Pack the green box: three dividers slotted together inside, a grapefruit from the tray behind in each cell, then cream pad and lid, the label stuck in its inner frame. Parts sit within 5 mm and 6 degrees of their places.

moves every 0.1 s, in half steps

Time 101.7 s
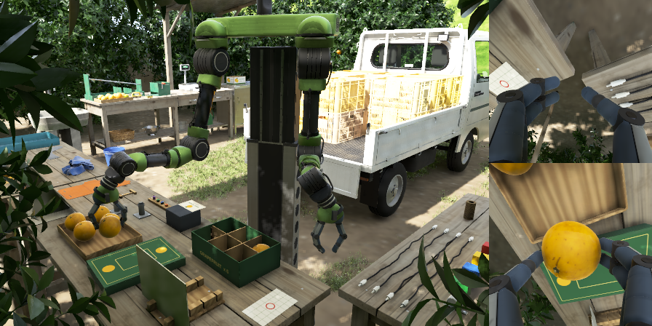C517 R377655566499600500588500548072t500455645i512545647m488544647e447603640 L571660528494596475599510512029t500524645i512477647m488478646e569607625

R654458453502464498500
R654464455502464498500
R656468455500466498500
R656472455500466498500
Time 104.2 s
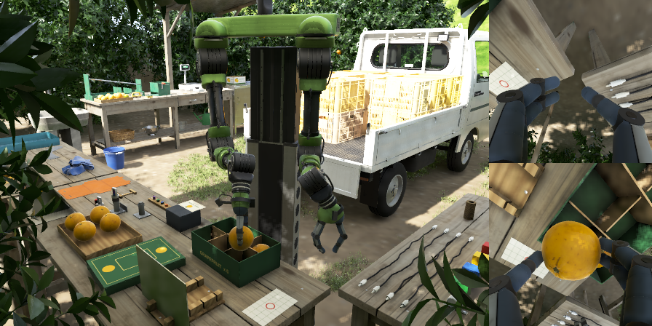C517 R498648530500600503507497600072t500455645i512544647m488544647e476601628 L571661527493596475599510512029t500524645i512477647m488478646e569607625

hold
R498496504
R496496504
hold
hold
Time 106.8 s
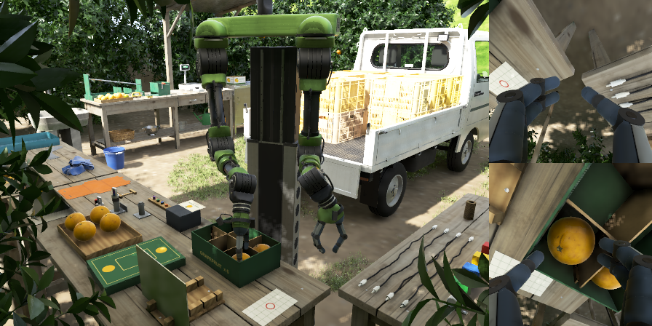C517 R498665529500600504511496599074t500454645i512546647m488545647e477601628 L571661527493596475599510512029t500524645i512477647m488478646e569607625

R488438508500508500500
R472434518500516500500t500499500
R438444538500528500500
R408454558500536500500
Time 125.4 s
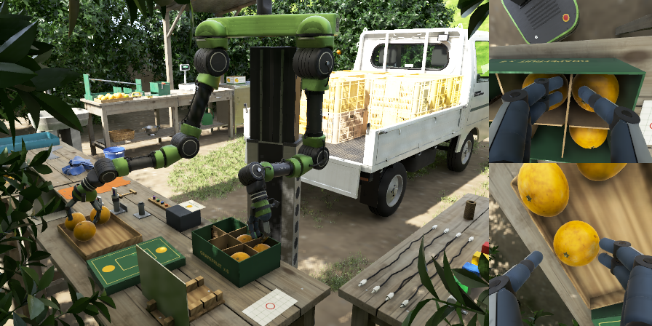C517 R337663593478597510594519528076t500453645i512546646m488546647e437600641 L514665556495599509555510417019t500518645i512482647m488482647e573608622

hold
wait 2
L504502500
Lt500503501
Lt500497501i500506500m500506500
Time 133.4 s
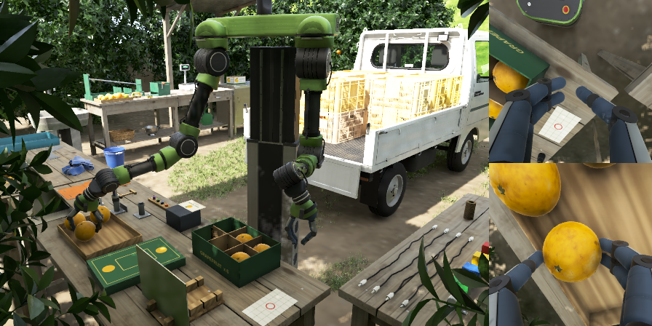C517 R338673593478597510594518529071t500456645i512544647m488545647e435599640 L548659539490599503593510465014t500516645i512485647m488485647e570608623

R508444500
R518432500
R546430498
R582430494
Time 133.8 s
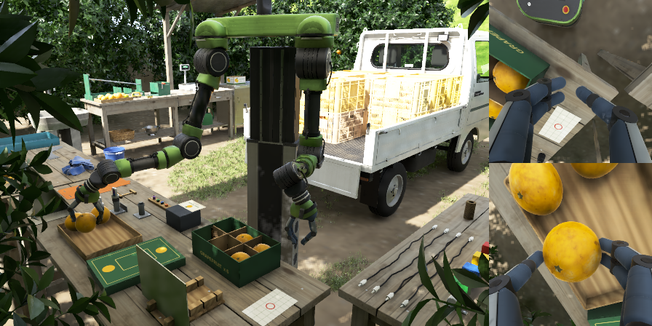C517 R340664593478597510594519529071t500456645i512544647m488545647e439601642 L548659539490599503593510465014t500516645i512485647m488485647e570608623

R620438492
R644444489
R656450489
R660456487500496498500
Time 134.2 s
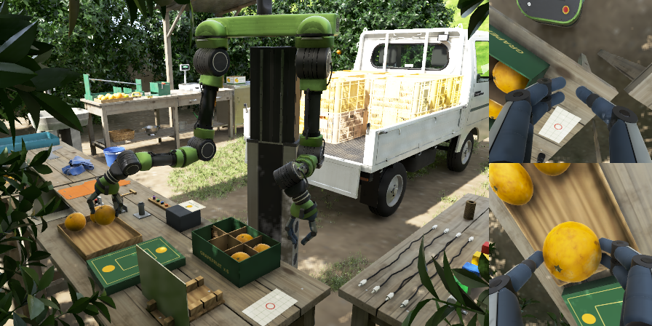C517 R364654591478597510594519529071t500456645i512544647m488545647e453606650 L548659539490599503593510465014t500516645i512485647m488485647e570608623

R662462487500490498500
R662466489500482496500
R664470489500476494500
R664472489498472492500
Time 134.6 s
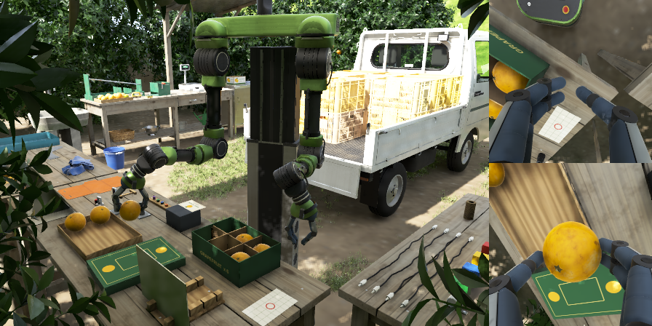C517 R391648589478597507591517538071t500456645i512544647m488545647e466608661 L548659539490599504593510465014t500516645i512485647m488485647e570608623

R664476489498468492500
R664478487498466490500
R664480487500462490500
R664480487500458488500
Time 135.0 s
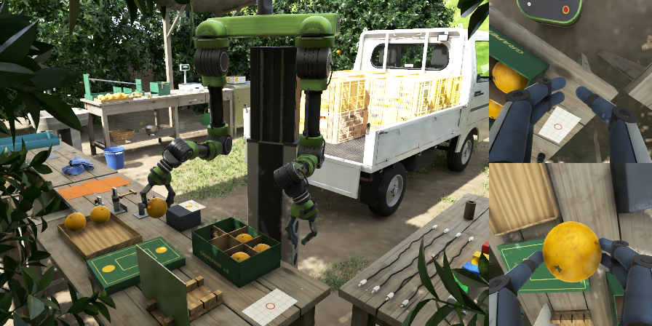C517 R418645587482598503582514555071t500456645i512544647m488545647e471607673 L548659539490599504593510465014t500516645i512485647m488485647e570608623

R664482489500454488500
R664486487500452488500
R666488487502448486500
R666492487504446486500
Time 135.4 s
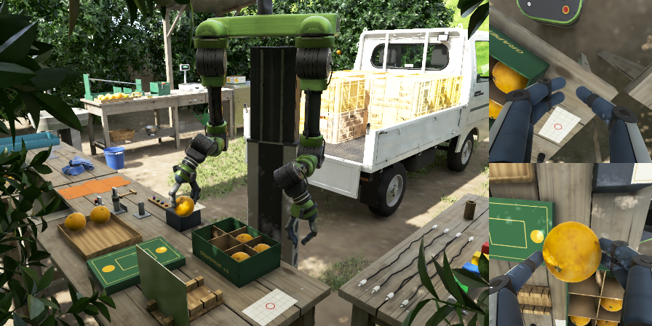C517 R445642584487599499565509576071t500456645i512544647m488545647e469606682 L548659539490599504593510465014t500516645i512485647m488485647e570608623

R666496487506442484500
R666500487506438486500
R660506487506434484500
R648514487508434486500
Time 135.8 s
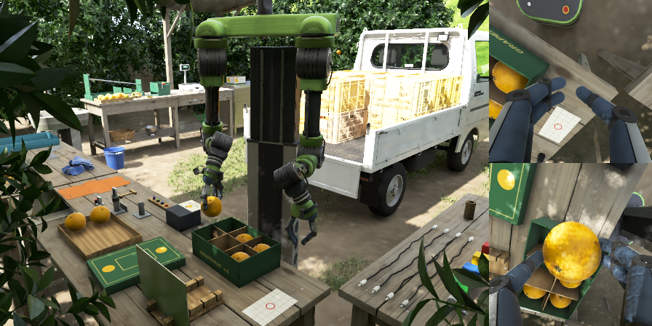C517 R471643582495600500535502594071t500456645i512544647m488545647e463606682 L548659539490599504593510465014t500516645i512485647m488485647e570608623

R620524492508440486500
R584528494506452490500
R548526496504468492500
R522516498
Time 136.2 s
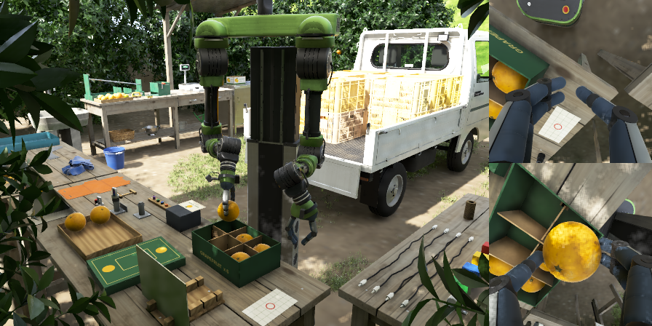C517 R485647581499600503510497600071t500456645i512544647m488545647e462606678 L548659539490599504593510465014t500516645i512485647m488485647e570608623

hold
hold
R502500502
hold
R500502502
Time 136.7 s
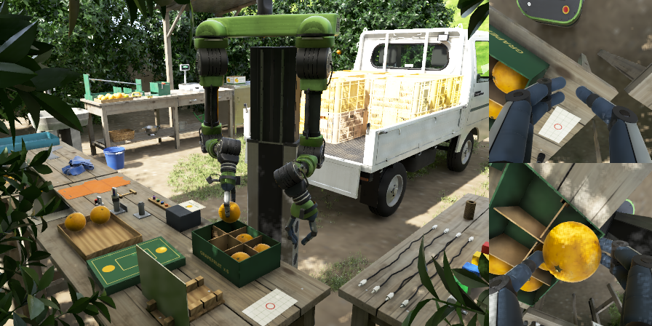C517 R486648581500600503508497600071t500456645i512544647m488545647e462606678 L548659539490599504593510465014t500516645i512485647m488485647e570608623

R496516498
R494534496
R494552496
R496562498
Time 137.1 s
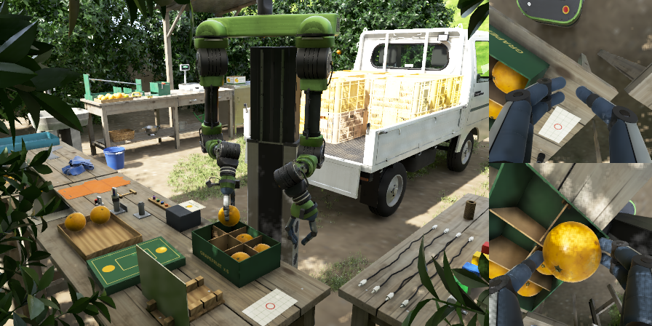C517 R485653580500600503508497600071t500456645i512544647m488545647e462606678 L548659539490599504593510465014t500516645i512485647m488485647e570608623

R498564502
R500560502500500500500
R500548504
R500534502
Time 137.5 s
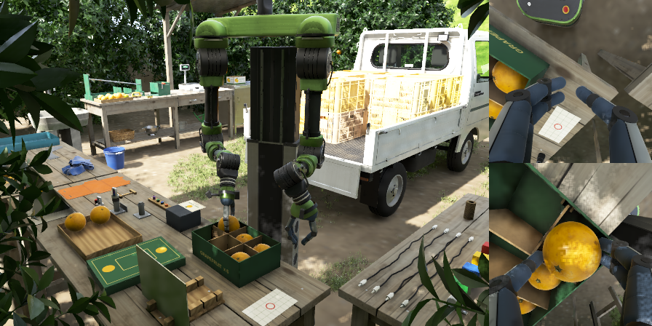C517 R485663580500600503508496600071t500456645i512544647m488545647e462606679 L548659539490599504593510465014t500516645i512485647m488485647e570608623

R500520502
hold
R500502504
hold
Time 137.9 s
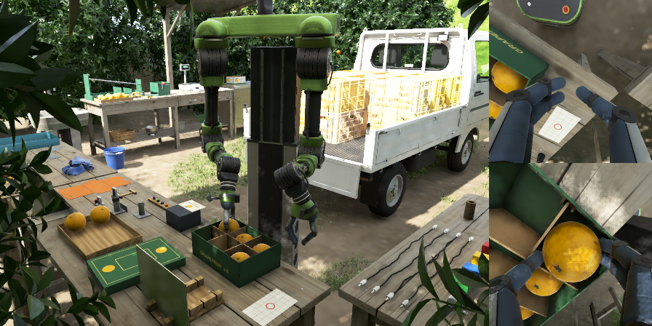C517 R485666580500600504508496600071t500456645i512543647m488545647e462606679 L548659539490599504593510465014t500516645i512485647m488485647e570608623

hold
hold
hold
R500500504t500514499i500489499m500488499
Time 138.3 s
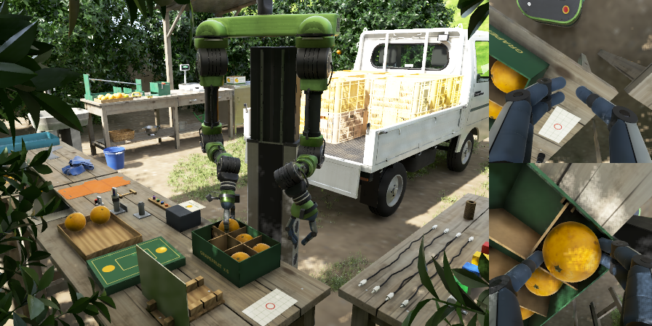C517 R485666580500600504508496600071t500456645i512543647m488544647e462606679 L548659539490599504593510465014t500516645i512485647m488485647e570608623

Rt500506500i500495500m500495500
Rt500499500i500501500m500501500
Rt500498500i500502500m500502500
hold
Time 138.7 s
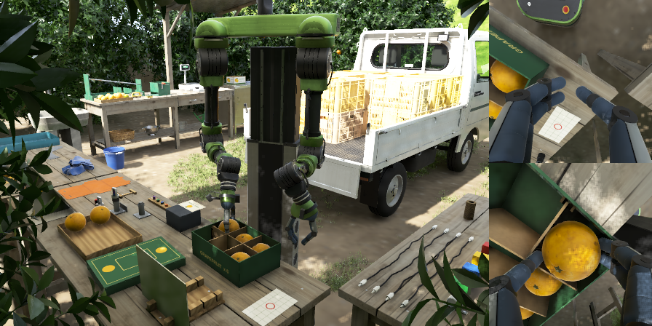C517 R485666580500600504508496600073t500455645i512543647m488546647e462606679 L548659539490599504593510465014t500516645i512485647m488485647e570608623

R498482504
R498458504m500499500
R488438506500508500500i500503500
R476432510500518500500t500498500
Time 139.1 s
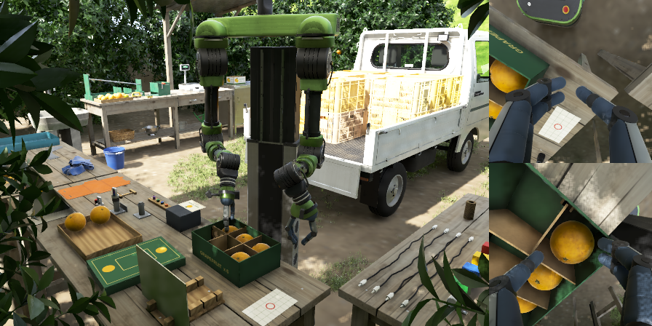C517 R484661580500600503509497600074t500454645i512545647m488546647e462606679 L548659539490599504593510465014t500516645i512485647m488485647e570608623

R442440522500532500500t500499500i500501500
R406450536500544502500
R372462547500554502500
R356472555500556502500m500500499
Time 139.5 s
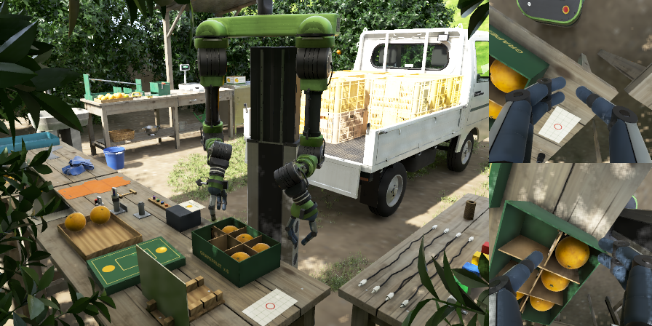C517 R474653584501600503526497596075t500453645i512546647m488545647e464605685 L548659539490599504593510465014t500516645i512485647m488485647e570608623

R346480559500556502500
R344486559500556504500
R342490561500556504500
R342494559500554504500
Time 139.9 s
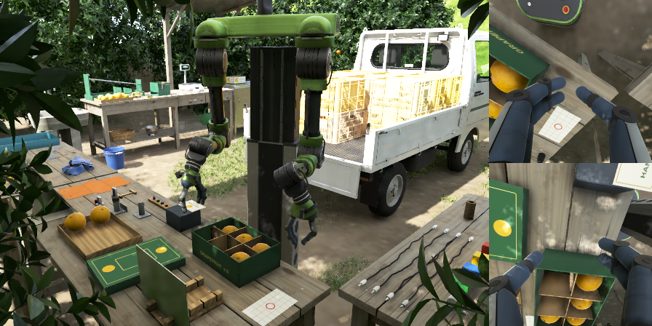C517 R446649594502600503559497581075t500453645i512546647m488545646e473603690 L548659539490599503593510465014t500516645i512485647m488485647e570608623

R340496559500554504500
R340500559500554504500
R340502559500554504500
R340504559500552504500
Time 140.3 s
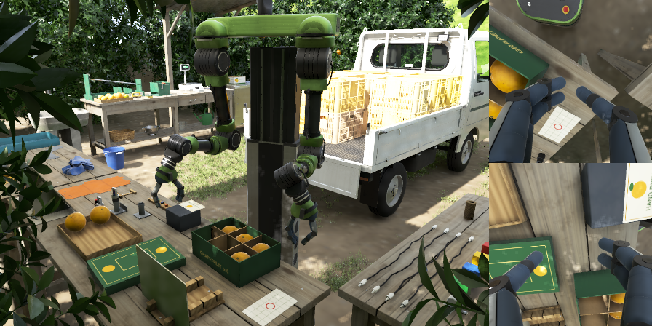C517 R423649602502600502578497562075t500453645i512546647m488545646e481604683 L548659539490599503593510465014t500516645i512485647m488485647e570608623

R340506559500552504500
R340506559500552504500
R340508561500552502500
R340510561500554502500
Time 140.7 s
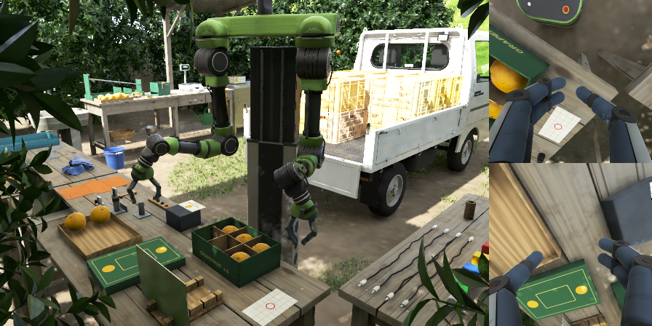C517 R394650612502600501595498532075t500453645i512546647m488545646e477607670 L548659539490599504593510465014t500516645i512485647m488485647e570608623

R340514559500554502500
R340516559502554504500
R340520559502554504500
R342522559502556504500
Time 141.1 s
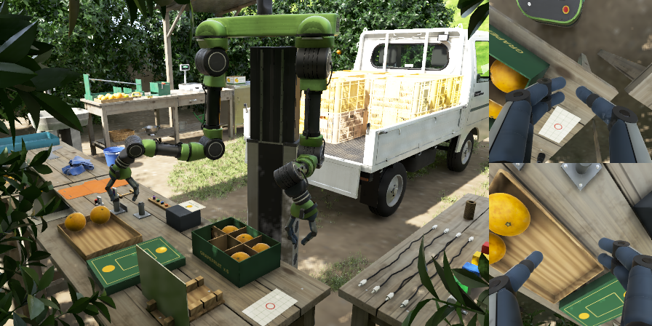C517 R367653622502600500600498502075t500453645i512546647m488545646e461608659 L548659539490599504593510465014t500516645i512485647m488485647e570608623

R348528555500556504500
R358534551500556504500
R386540540500550504500
R420540530500542502500
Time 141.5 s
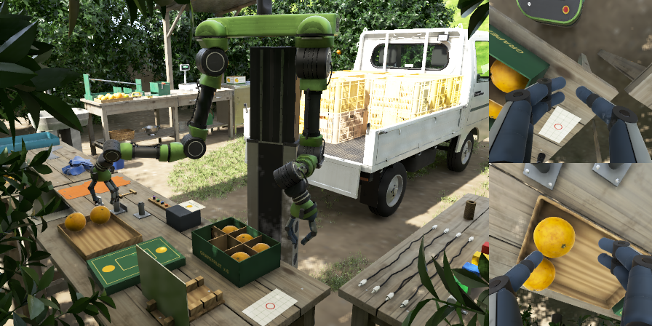C517 R344658630501600500596499471075t500453645i512546647m488545646e442604654 L548659539490599504593510465014t500516645i512485647m488485647e570608623

R456532518500528502500
hold
hold
hold
